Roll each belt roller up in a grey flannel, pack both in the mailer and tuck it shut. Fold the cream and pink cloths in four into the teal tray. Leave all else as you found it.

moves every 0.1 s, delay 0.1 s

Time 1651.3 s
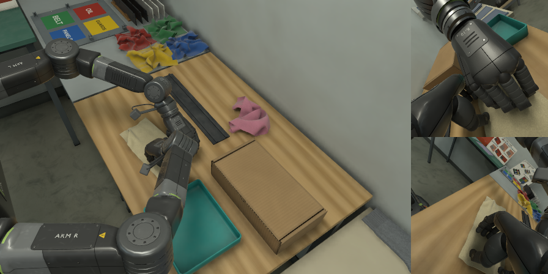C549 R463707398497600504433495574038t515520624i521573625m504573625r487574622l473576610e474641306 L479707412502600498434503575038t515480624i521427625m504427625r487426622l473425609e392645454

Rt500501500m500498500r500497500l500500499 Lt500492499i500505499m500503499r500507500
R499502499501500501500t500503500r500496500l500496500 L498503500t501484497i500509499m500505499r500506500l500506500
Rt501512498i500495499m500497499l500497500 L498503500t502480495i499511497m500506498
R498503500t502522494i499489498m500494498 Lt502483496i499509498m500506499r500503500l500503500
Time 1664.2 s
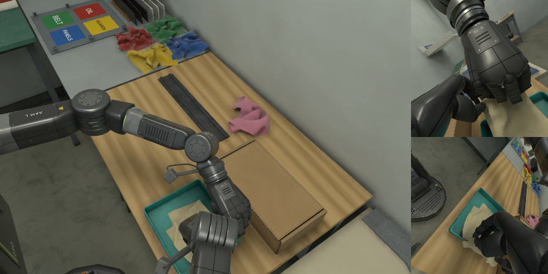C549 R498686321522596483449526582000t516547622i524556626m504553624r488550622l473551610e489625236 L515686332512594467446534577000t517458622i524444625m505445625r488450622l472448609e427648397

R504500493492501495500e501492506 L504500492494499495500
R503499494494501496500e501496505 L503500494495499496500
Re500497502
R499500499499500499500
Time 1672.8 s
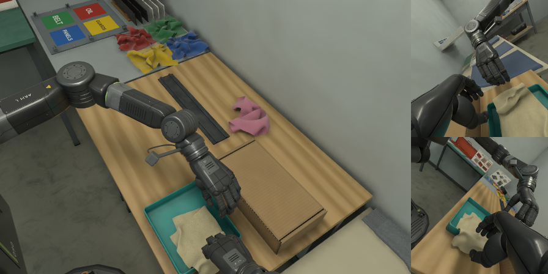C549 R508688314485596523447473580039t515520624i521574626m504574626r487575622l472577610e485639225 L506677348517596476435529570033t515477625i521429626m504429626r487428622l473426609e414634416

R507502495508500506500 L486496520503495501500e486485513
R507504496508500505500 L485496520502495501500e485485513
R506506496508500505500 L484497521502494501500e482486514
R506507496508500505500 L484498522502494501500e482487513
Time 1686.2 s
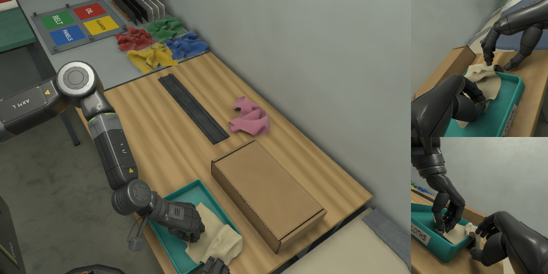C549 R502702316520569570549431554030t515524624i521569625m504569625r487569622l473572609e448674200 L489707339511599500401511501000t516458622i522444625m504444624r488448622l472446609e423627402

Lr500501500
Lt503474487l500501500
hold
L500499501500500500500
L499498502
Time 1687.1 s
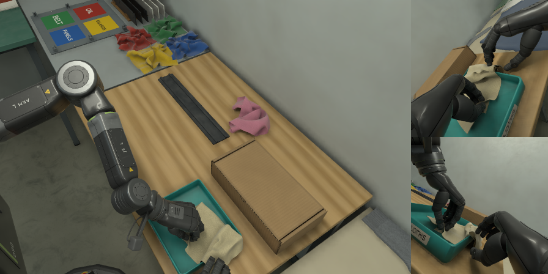C549 R502702316519569570549431554030t515524624i521569625m504569625r487569622l473572609e449673200 L489705339510600500400510501000t515458623i518443625m504445624r488449622l472447609e423625403

L497487502t504473487
L496488502
L494490504i502518492r500501500
L493490506i502519492m501508496l500501500
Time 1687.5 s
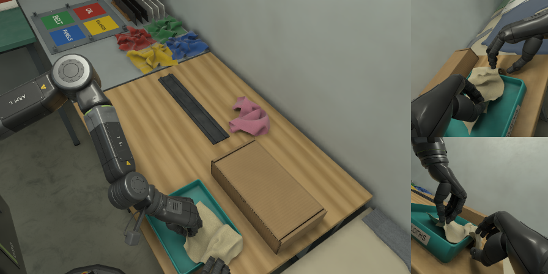C549 R502702316519569570549431554030t515524624i521569625m504569625r487569622l473572609e449673200 L487700340510600500400510501000t515458623i518443625m504445625r488450622l472448609e421622405

L491491507t504472486e495490503
L490492506
L490493507
L492494506
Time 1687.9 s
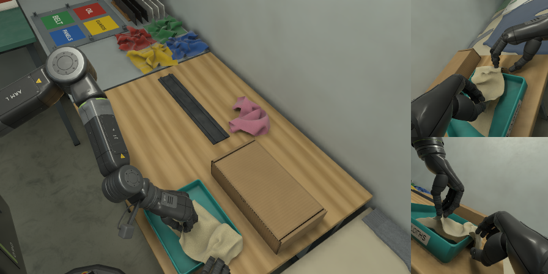C549 R502702316519569570549431554030t515524624i521569625m504569625r487569622l473572609e449674200 L484697342510600500400510501000t516458623i520443626m505445625r488450622l473449609e418619407

L494495505
L496497503
hold
hold
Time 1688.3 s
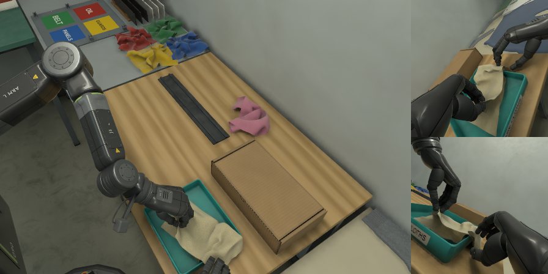C549 R502702316519569570549431554030t515524624i521569625m504569625r487569622l473572609e449674200 L482695344510600500400510501000t516458623i520443626m505445625r488450622l473449609e417618409

hold
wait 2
L498499503
L495499506
L493498508501499500500
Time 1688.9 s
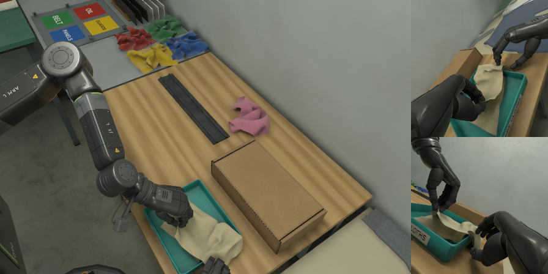C549 R502702316519569570549431554030t515524624i521569625m504569625r487569622l473572609e449674200 L481695345510600500400510501000t516458623i520443626m505445625r488450622l473449609e416618410

L492498510501498500500
L491498511500498499500
L490498513500498499500
L489498513500498500500
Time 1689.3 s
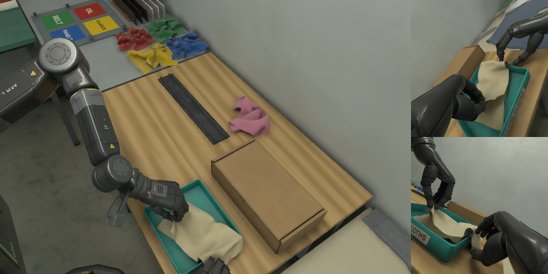C549 R502702316519569570549431554030t515524624i521569625m504569625r487569622l473572609e449674200 L478695349510599501401511499000t516458623i520443626m505445625r488450622l473449609e413618413

L490498512500498500500e492496507
L491499511500498500500e492495507
L492499510
L493499508500499500500
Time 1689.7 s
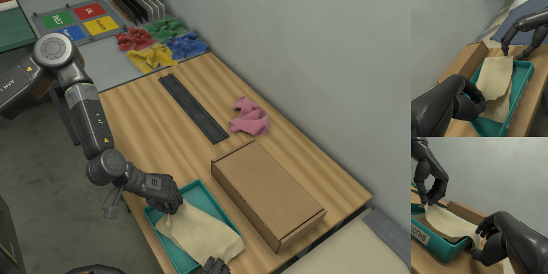C549 R502702316519569570549431554030t515524624i521569625m504569625r487569622l473572609e448674200 L474695354510599501401510496000t516458623i520443626m505445625r488450622l473449609e409616416

L495498506500499500500
L497499504
hold
hold
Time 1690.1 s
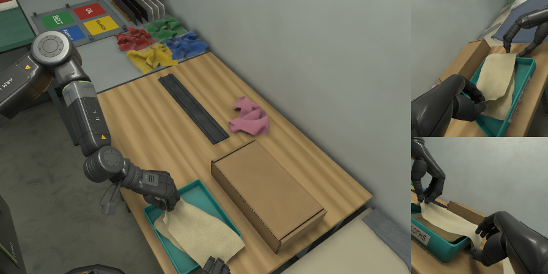C549 R502702316519569570549431554030t515524624i521569625m504569625r487569622l473572609e448674200 L473694355510599501401510495000t516458623i520443626m505445625r488450622l473449609e408616418

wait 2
R500498498500498499500i500501500m500501500r500501500l500501500
R501497494499495499500t500499500r500502500
R502497491499493499500l500501500
R502497491499492499500t500498500i500501500m500501500r500502500l500502500 L499499500
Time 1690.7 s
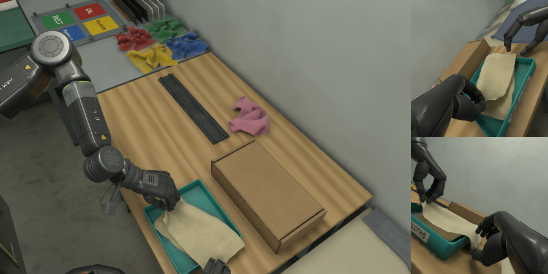C549 R503701314516569570545431557032t515524624i521570625m504570625r487571622l473573609e448673199 L473694355510599501401510495000t516458623i520443626m505445625r488450622l473449609e408616418

R502497491498491498500m500501500e497503500
R503497492498490498500i500501500m500501500e498506502
R504498495498490498500i500501500m500501500 L499499501
R504498498498490497500t500499500i500501500m500501500
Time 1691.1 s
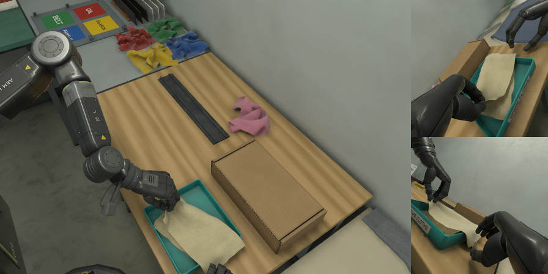C549 R504700310508571570534432564034t515522624i521571625m504571625r487572622l473574609e447674200 L473694355510599501401510495000t516458623i520443626m505445625r488450622l473449609e408616418

R505499499498489497500
R507498500498488498500i500501500m500501500r500501500l500501500
R509498501498488498500
R510498502498488497500t500499500
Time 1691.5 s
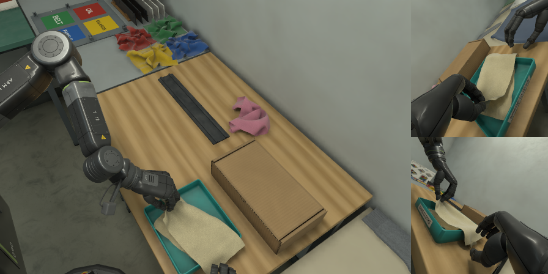C549 R507700310499572569520433571036t515522624i521572625m504572625r487573622l473575609e453675204 L473694355510599501401510495000t516458623i520443626m505445625r488450622l473449609e408616418

R509499503498488497500
R509498504498488497500i500501500m500501500r500501500l500501500
R509498504498488497500
R508499504498488497500
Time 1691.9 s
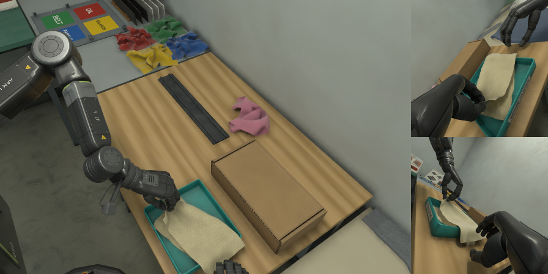C549 R511700311490575566504434575037t515521624i521573625m504573626r487574622l473576609e461677210 L473694355510599501401510495000t516458623i520443626m505445625r488450622l473449609e408616418

R506499505499489497500
R506499506499489497500t500499500
R505500508499488497500
R505501510499488496500
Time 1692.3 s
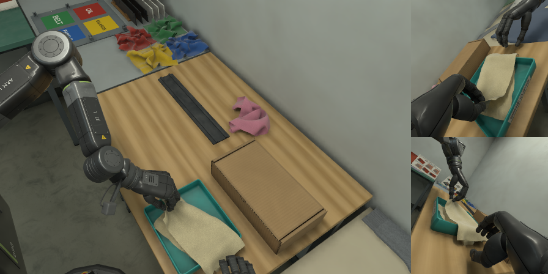C549 R513701313482576563489435575038t515520624i521573625m504573626r487574622l473576609e467680219 L473694355510599501401510495000t516458623i520443626m505445625r488450622l473449609e408616418

R504502511499489496500
R503502511499489497500i500501500m500501500r500501500l500501500
R503502511499490497500
R502501510499491497500
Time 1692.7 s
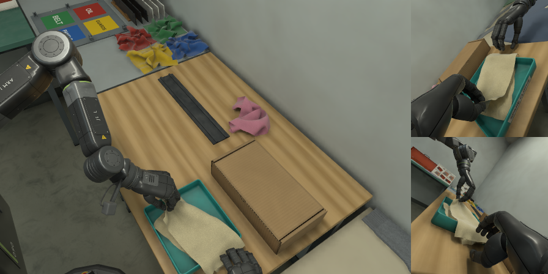C549 R515702318476578558474437573039t514520624i521574625m504574626r487575622l473576609e474683229 L473694355510599501401510495000t516458623i520443626m505445625r488450622l473449609e408616418

R501501508499493497500
R500500506499495498500
hold
R499498501500499500500
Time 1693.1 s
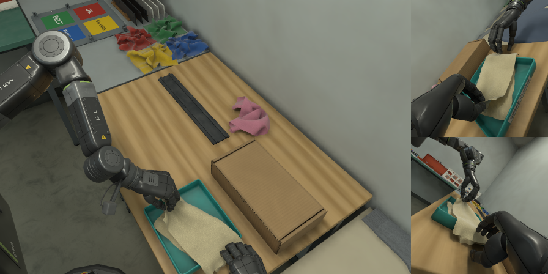C549 R516703320474579556467439572039t514520624i521574625m504574626r487575622l473577609e477683235 L473694355510599501401510495000t516458623i520443626m505445625r488450622l473449609e408616418

hold
hold
R499499501
R499499502501500500500e501498499
R500500503503501501500
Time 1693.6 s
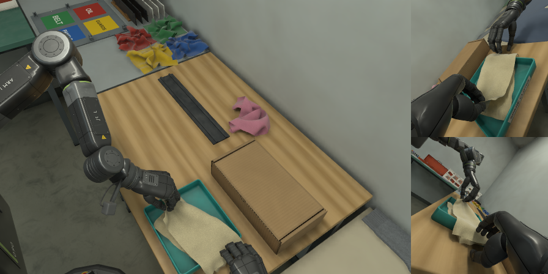C549 R516703320473579556466438571039t514520624i521574625m504574626r487575622l473577609e477683235 L473694355510599501401510495000t516458623i520443626m505445625r488450622l473449609e408616418

R500500503505501502500i500499500m500499500r500499500l499500500
R500500504505500502500
R500500504505500502500l500499500
R500500505505500502500l500499500
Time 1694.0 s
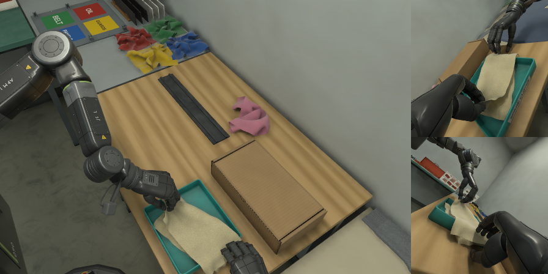C549 R516703322472574561468433567039t514520624i521573625m504574626r487574622l472577609e477684237 L473694355510599501401510495000t516458623i520443626m505445625r488450622l473449609e408616418

R499501505504500502500
R497500506
R496499507t501500500m500499500
R495499508
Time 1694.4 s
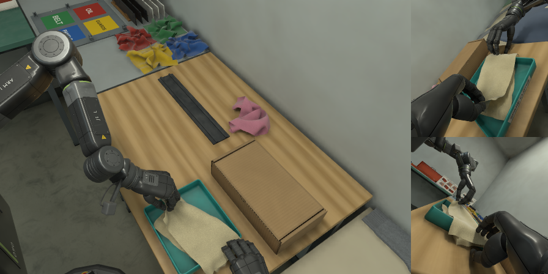C549 R516703324470571564470429564037t515521624i521573625m504573626r487574622l472576609e477686239 L473694355510599501401510495000t516458623i520443626m505445625r488450622l473449609e408616418

R495499508t500502500i500499500r500495500l500495500
R495499507t500500501r500499500l500499500
R495499507t500501500m500499500r500497500l500497500
R495499507t500499500r500502500l500502500
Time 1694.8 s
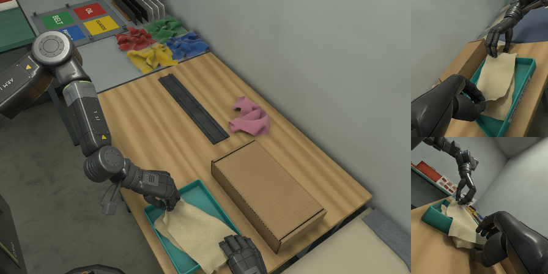C549 R514704327470571564470429564036t515522624i521573625m504573625r487571622l472573609e476687240 L473694355510599501401510495000t516458623i520443626m505445625r488450622l473449609e408616418

R496498505t500502500r500497500l500497500
R498496502t500507499i500497500m500498500r500496500l500496500
R499495499t501515497i499493499m500496499
R499494498t502523493i499488497m500493498r500497500l500497500
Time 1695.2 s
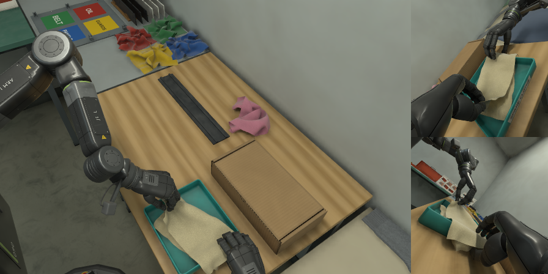C549 R514703329470571564470429564030t515526624i521571625m504571625r487568622l473570609e476687240 L473694355510599501401510495000t516458623i520443626m505445625r488450622l473449609e408616418

R499494498t502523492i499487496m500492497r500497500l500497500
R499494499t501514495i500491498m500494499r500496500l500496500
R499495499t500503500i500496500r500496500l500496500
Rt500498502i500498501r500496500l500496500
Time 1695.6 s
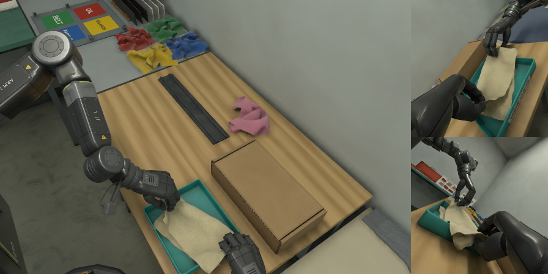C549 R514701328470571564470429564001t517546618i520561623m504563623r487564622l473566609e476687239 L473694355510599501401510495000t516458623i520443626m505445625r488450622l473449609e408616418

Rt499495503i500499501m500499501r500497500l500497500
R499499500t499494503i500500501r500497500l500497500
Rt499494503r500497500l500497500
Rt499495502r500497500l500497500
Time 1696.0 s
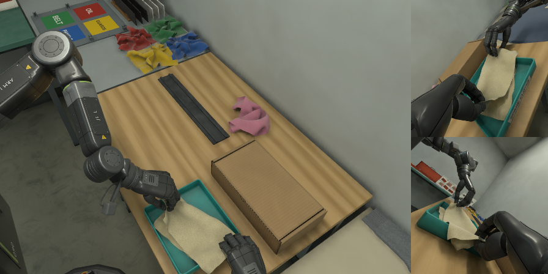C549 R514701328470571564470429564006t516540622i520560624m504562624r487560622l473562609e476686239 L473694355510599501401510495000t516458623i520443626m505445625r488450622l473449609e408616418

Ri500501500
Rt500497501r500498499l500498500
R498498500
Rt500498501
Rm500500501
Rt500499500
Rt500499500
R499499500i501501501m500499500
R501499498t500498500i501502501m500501500r500502501l500502500
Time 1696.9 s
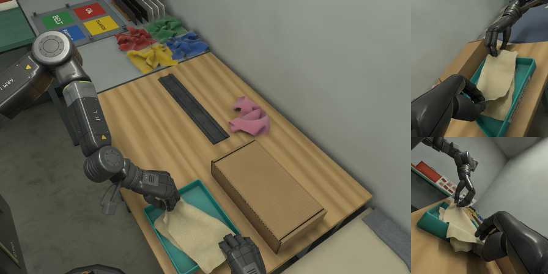C549 R514701328470571564470429564013t515534624i520561625m504562625r487557621l473559609e476686239 L473694355510599501401510495000t516458623i520443626m505445625r488450622l473449609e408616418

R503500496t500497501r500505501l500505500
R505500496t500493500i500505500m500506500r500509500l499510500
R505500496t500497500i500501500m500502500r500506500l500506500
R505500496t500494500i500504500m500505500r500507500l500507500
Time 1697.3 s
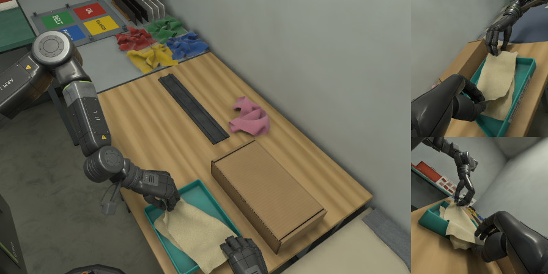C549 R516701326470571564470429564020t515530624i521565625m504565625r487563622l472566609e477686239 L473694355510599501401510495000t516458623i520443626m505445625r488450622l473449609e408616418

R504500496t500498500i500501500m500501500r500503500l500502500
R504500499t500496500i500504500m500504500r500504500l500504500
R504500503t500499500i500502500m500501500r500502500l500501500
R504501505t500497500i500503500m500503500r500503500l500503500
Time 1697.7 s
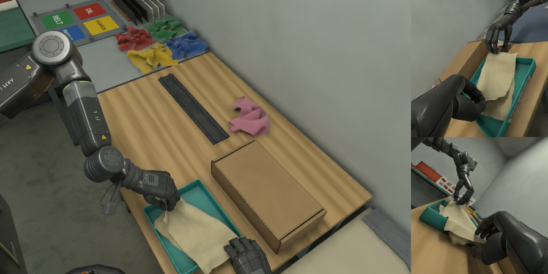C549 R518702325470571564470429564027t515526624i521568626m504568625r487568622l473570609e478686241 L473694355510599501401510495000t516458623i520443626m505445625r488450622l473449609e408616418

R504501505
R504501505
R504501505t500498500i500502500m500502500r500502500l500502500
R504501505
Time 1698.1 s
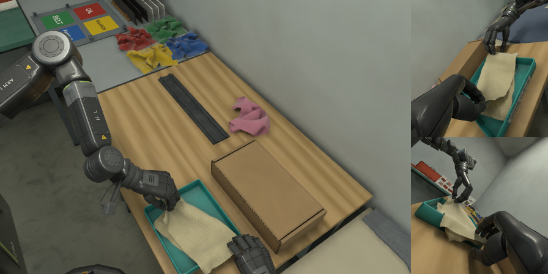C549 R520703327470571564470429564031t515524624i521570626m504570625r487571622l473573609e479686245 L473694355510599501401510495000t516458623i520443626m505445625r488450622l473449609e408616418

R504500505r500501500
R501500506
R497500506
R496499507
